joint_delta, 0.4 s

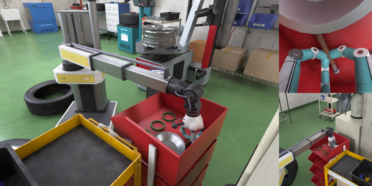R joints -53 231 231 -1 -80 -114, 623 754 7, 13 13 -98, -97 22 -10, 3, tips 0 -5 130, 12 10 131, -7 3 130. Torso joints 399. Camera 1159 521 581, -86 -2 -51, -3 100 0

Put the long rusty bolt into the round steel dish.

R486466466522669512506t500516487i477485480m519489479
